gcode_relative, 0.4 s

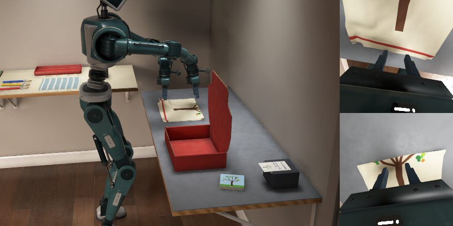R 531 -5 91, 16 1 -99, 1 -100 0, 46. L 345 -8 90, 0 1 -100, -1 -100 -1, 46. Base. Camera 35 -2467 996, 13 92 -38, 99 -14 -1

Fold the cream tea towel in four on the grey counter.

T1 G91 G1 X0.1 Y0.1 Z-1.0
T2 G91 G1 X0.0 Y-1.4 Z-1.8 A-0.2 B0.0 C0.8 S45.7
